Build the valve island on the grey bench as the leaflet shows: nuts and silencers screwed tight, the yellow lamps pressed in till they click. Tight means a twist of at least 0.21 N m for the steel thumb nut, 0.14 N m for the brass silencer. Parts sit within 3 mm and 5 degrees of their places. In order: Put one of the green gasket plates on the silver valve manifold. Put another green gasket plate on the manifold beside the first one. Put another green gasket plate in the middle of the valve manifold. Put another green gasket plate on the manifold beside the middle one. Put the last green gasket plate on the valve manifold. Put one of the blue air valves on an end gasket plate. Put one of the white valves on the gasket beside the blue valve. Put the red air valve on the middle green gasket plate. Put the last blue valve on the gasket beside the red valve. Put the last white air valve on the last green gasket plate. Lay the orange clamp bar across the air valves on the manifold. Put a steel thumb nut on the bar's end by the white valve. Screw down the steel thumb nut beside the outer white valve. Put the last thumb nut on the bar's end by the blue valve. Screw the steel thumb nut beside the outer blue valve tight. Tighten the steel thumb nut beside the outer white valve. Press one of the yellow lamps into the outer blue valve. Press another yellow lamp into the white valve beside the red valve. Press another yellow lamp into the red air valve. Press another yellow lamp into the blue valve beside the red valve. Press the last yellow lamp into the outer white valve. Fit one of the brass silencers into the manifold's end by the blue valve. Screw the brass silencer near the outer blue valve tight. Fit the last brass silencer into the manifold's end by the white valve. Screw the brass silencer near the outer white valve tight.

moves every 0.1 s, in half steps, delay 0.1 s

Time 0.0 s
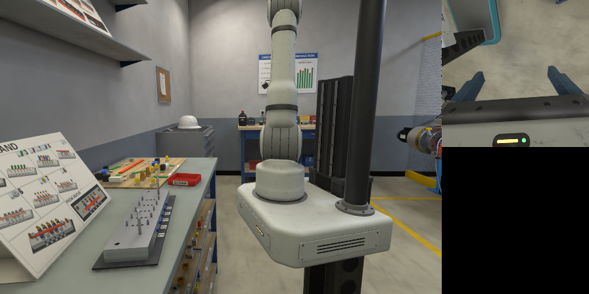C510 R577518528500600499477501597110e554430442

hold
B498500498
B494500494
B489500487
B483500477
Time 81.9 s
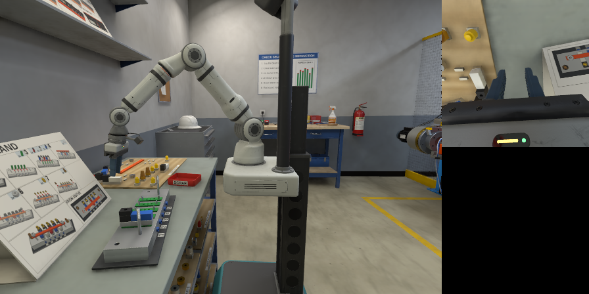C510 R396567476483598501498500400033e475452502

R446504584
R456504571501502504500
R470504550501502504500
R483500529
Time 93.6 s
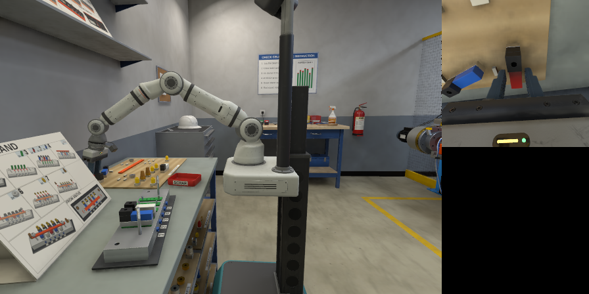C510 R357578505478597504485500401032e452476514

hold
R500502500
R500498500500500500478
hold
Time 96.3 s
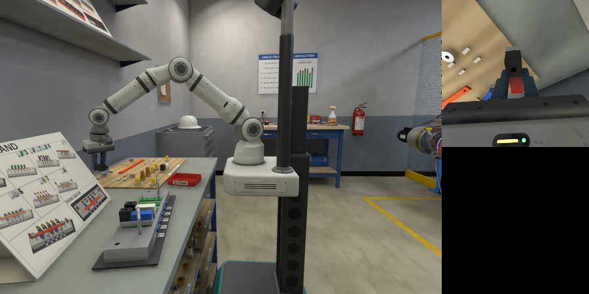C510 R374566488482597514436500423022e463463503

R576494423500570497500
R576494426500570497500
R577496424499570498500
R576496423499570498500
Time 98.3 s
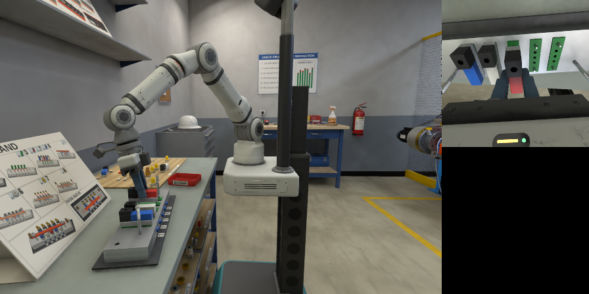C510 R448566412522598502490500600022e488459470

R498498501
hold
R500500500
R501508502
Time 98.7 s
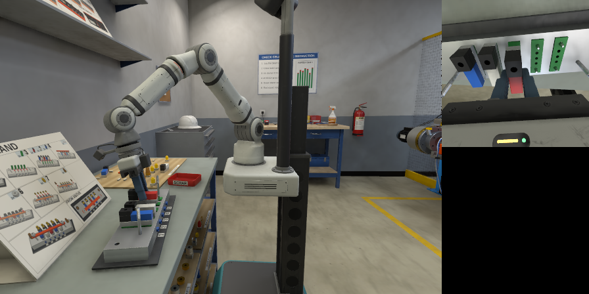C510 R448567412522598502491500600022e488459470

R503514503502498499500
R503516503
R501516502
R500516500
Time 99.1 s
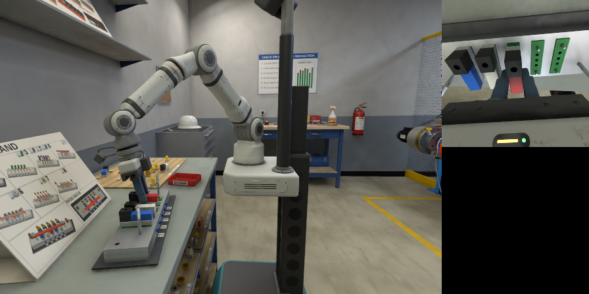C510 R448569412522597503491499600022e487461469

R500516500
R500510500
hold
hold
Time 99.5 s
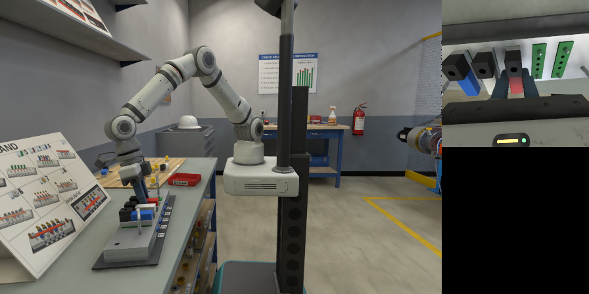C510 R449573412523597503490500600022e486462468

hold
R500502500501500502514
R500502500501500502508
hold
hold
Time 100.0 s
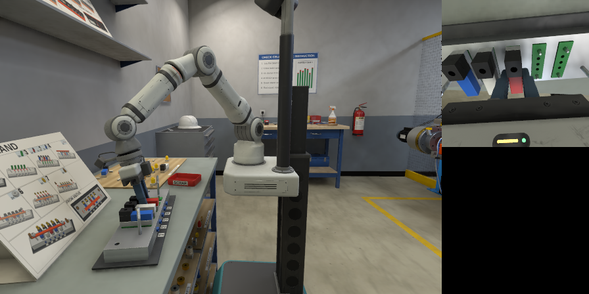C510 R449573412522597503491499600026e486462468

hold
hold
R500486500
R500466500
R492450509498504501500
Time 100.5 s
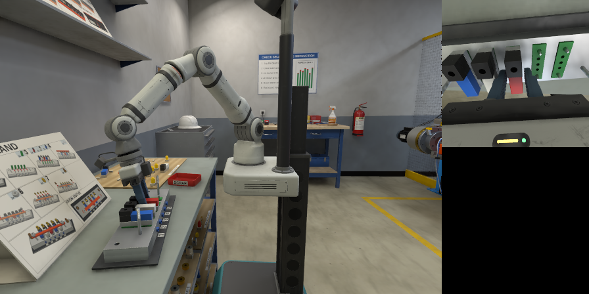C510 R449572412522597503490499600030e487462468

R480446528498510501500
R463458551500516503505
R447482570500524503500
R438500581500528503500
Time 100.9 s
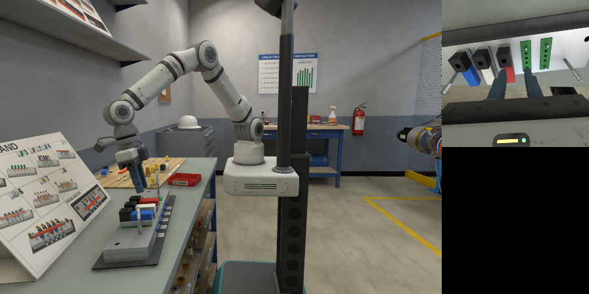C510 R444562418521598501497500600030e488456475

R433504585501528504500
R435506586502528506497
R435506586502530506500
R435508586501530504500
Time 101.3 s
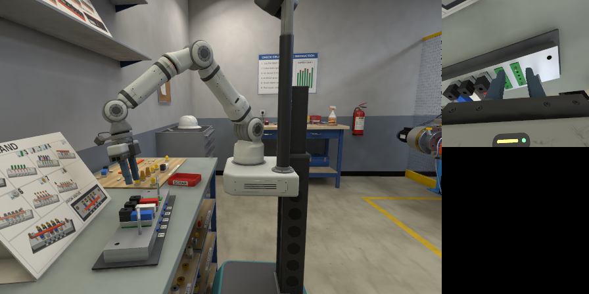C510 R430562436518598497518500598034e483453485

R435506586501528504500
R436506585502528506500
R435506586502528506500
R435506586504528505500
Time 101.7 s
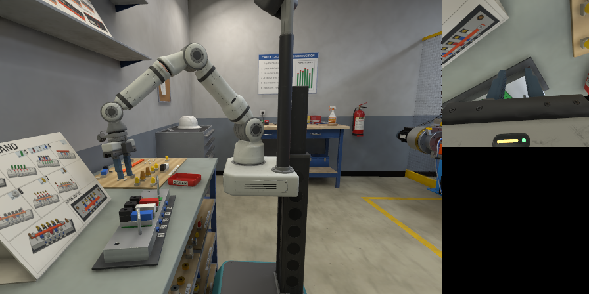C510 R416564454513599494539500592032e477454494

R435506586504528505500
R436508585504528505500
R435506586504528505500
R435506586503528503500
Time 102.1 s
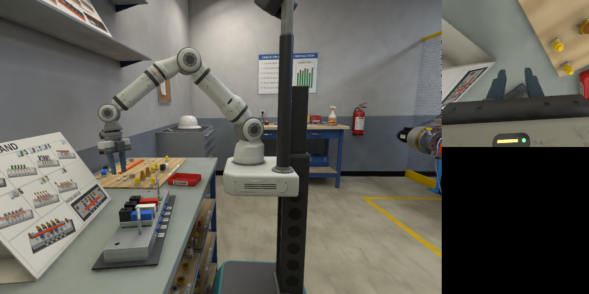C510 R401565473509599494558499581032e471456502

R435506586503530503500
R435506586504530505500
R435506586504528505500
R435506586504528505500
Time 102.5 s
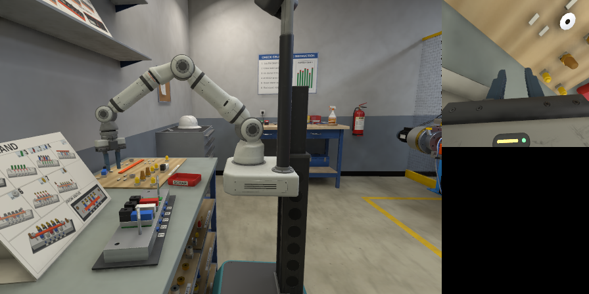C510 R387567492506600495574499567032e464461511

R435506589505528503500
R435506586505528503500
R435506586505528503500
R436506585505528503500
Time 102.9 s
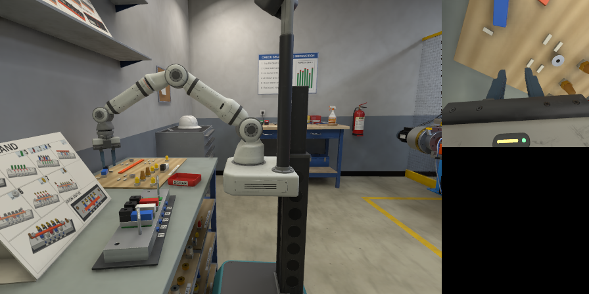C510 R375568509503600497585499552032e456469519

R441506581503526503500
R452506566503522503500
R466504546504516502500
R481500524
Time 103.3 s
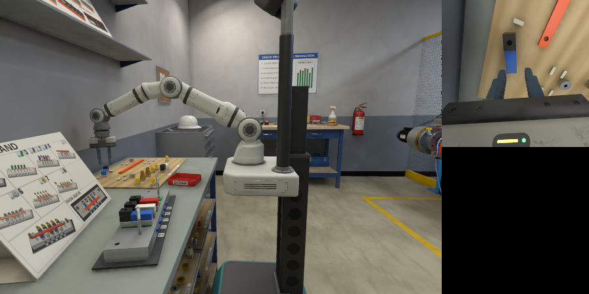C510 R360569528501600499595499532032e449481527

R492500509501502502500
hold
hold
hold
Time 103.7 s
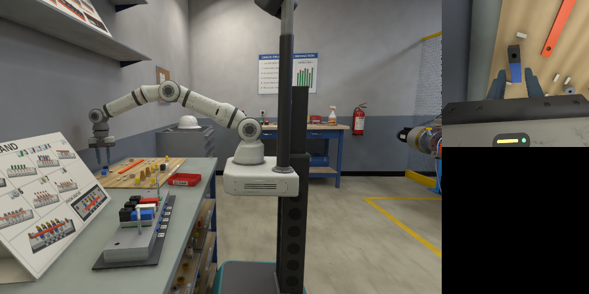C510 R358570531500600500596500528032e447484528

R502520499
R502540499
R502548499
R499542498
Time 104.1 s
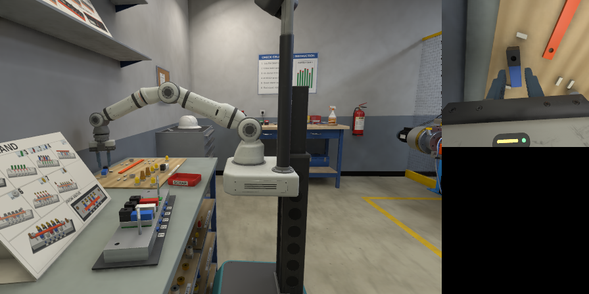C510 R358575531500600501596500529032e446485528

R500532500
R500522500
R500510500
hold
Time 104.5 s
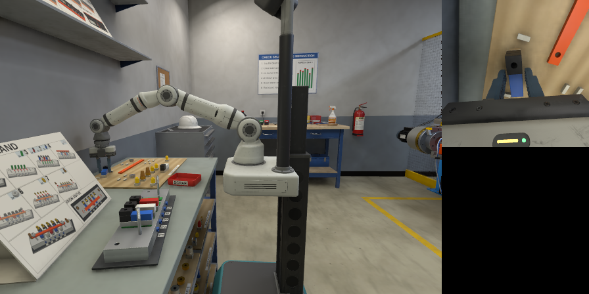C510 R358582531500600500596500529032e445489528

hold
R501500502500500500478
hold
hold
hold
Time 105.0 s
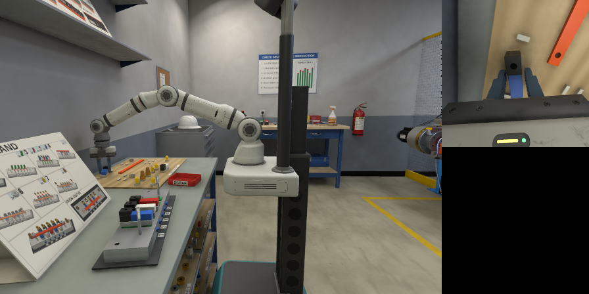C510 R358582531500600500596500529027e445489528

hold
hold
R500494500
R500484500
R500472500
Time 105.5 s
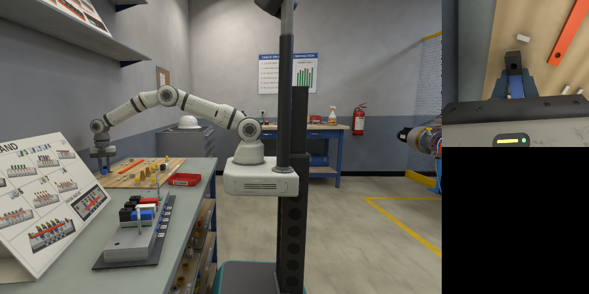C510 R358581531500600500596500529022e445489528

R502464499
R500462500
R500466500
R500474500
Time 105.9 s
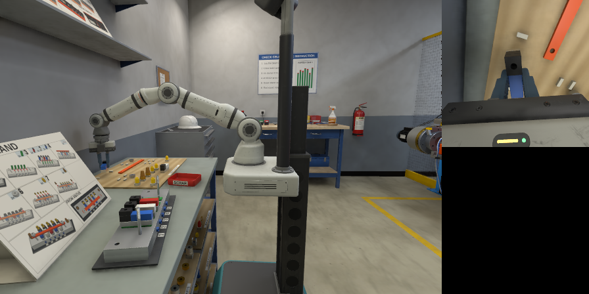C510 R358574531500600501596500529022e446486528

hold
hold
hold
R514480485500496500500
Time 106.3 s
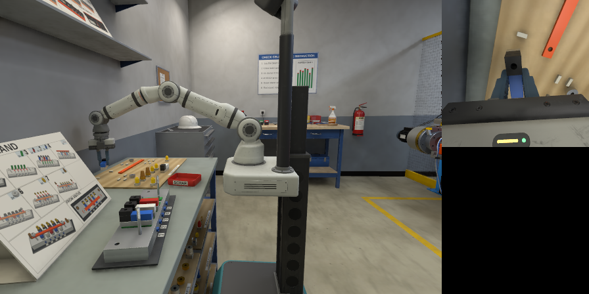C510 R358572531500600500596500529022e447484528

R531464465500488500500
R551466440500478500500
R565484422500472500500
R571492414500470500500
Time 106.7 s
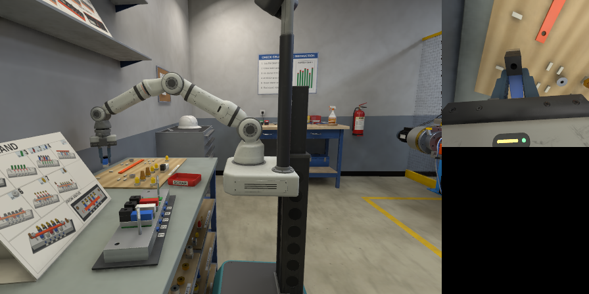C510 R365567522500600500592500539022e452476524

R574494411499468498500
R574494411500468497500
R572494413502468499500
R571494414500468500500
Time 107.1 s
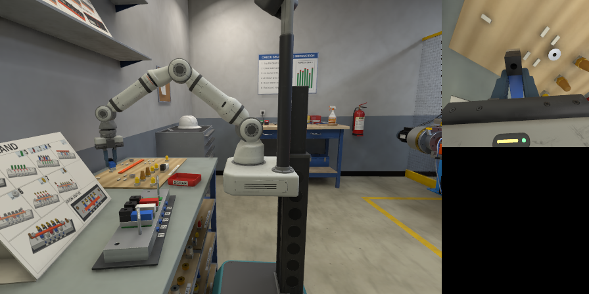C510 R381566503500600501580499560022e461463515

R571494414499468498500
R571496414499470498500
R572496413500470500500
R572494413500468500500
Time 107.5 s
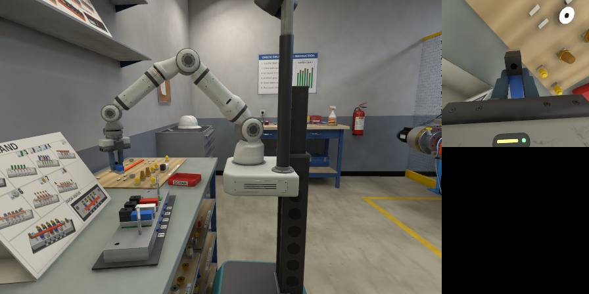C510 R396565484500600501564499577022e470455507

R572494413499468498500
R570496412499468498500
R571496414500468500500
R571494414500468500500
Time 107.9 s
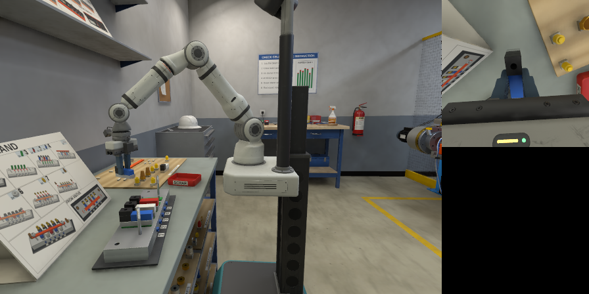C510 R412564465500600501543499590022e479450498

R571494414499468498500
R570494412499470498500
R571496414500470500500
R571496414500468500500
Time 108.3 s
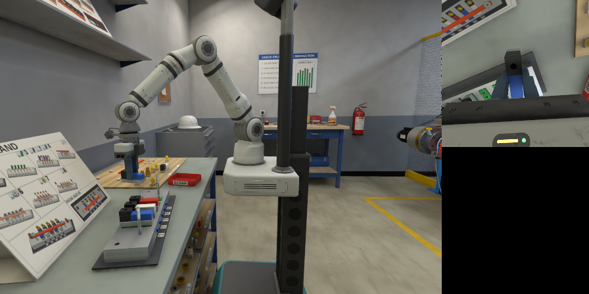C510 R427563446500600501521499598022e487448490

R571496414499468498500
R566502418499470498500
R559508427500474500500
R540518449500482500500
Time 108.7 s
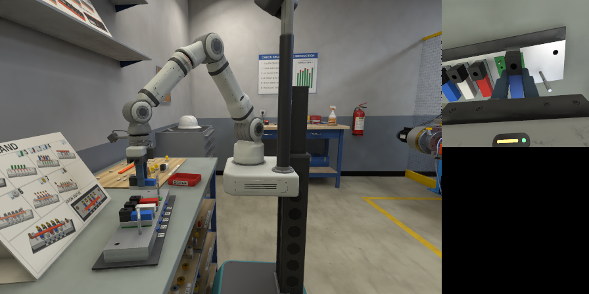C510 R442564428500600501498499600022e494448482

R522524473499490498500
R508516491499496498500
R502506499
hold
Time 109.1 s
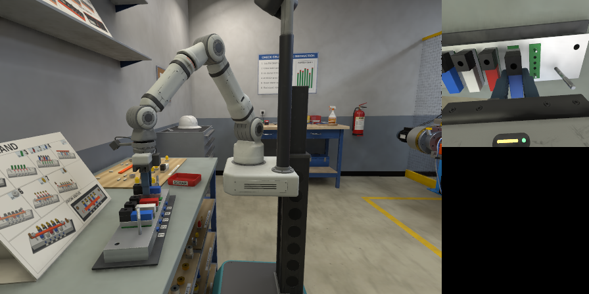C510 R447567422500600501491499600022e495450477

hold
R499508498
R499516498
R499516498
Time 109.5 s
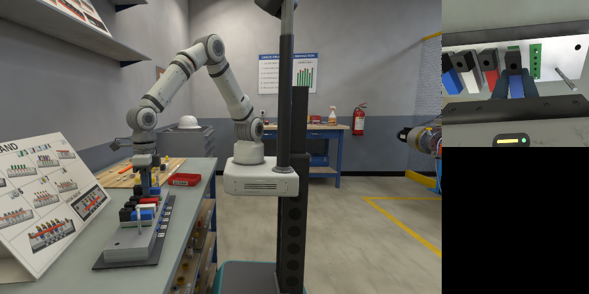C510 R447569422500600501491499600022e495450477

R500514500
R500516500
R500516500
R500510500
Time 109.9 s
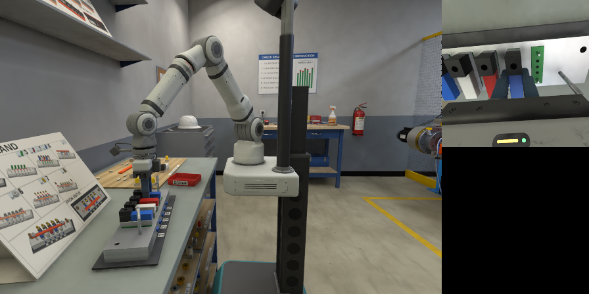C510 R446573422500600501491499600022e493452475

hold
hold
R501502502500500500515
R501502502500500500509
hold
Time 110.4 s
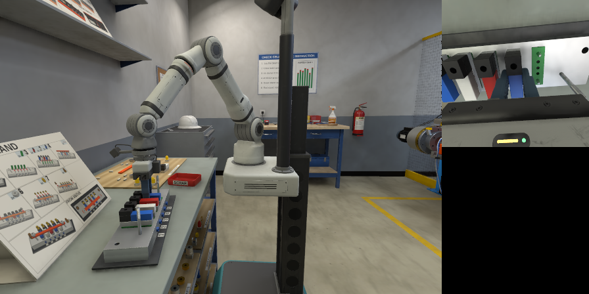C510 R447573422500600500491500600022e493453475

hold
hold
hold
R499488498
R499466498
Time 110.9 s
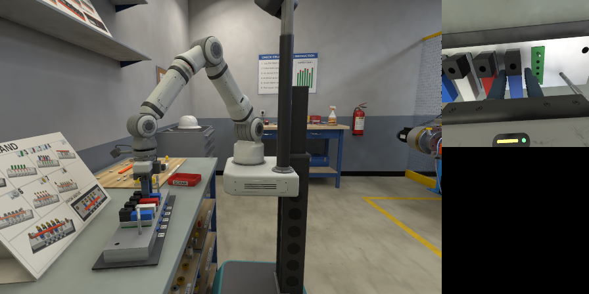C510 R447573422500600501491499600031e493453475

R500444506500498500505
R499428514500496500500
R495430534500490500500
R492442563500480500500
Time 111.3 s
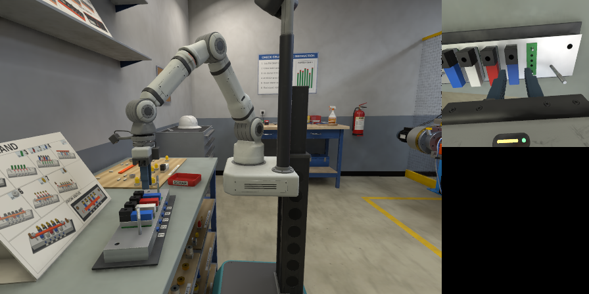C510 R446561424500600500489500599035e496448479

R488464590500472500497
R488486601500468500500
R486502603502468499500
R486510603502468499500
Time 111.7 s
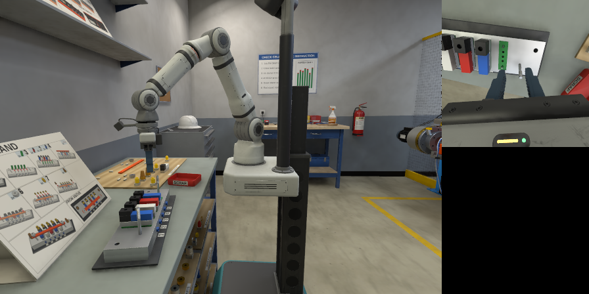C510 R444554443500600500468500595033e500441492

R486514603501466502500
R487516604501466502500
R486516603501468502500
R485514604500468500500
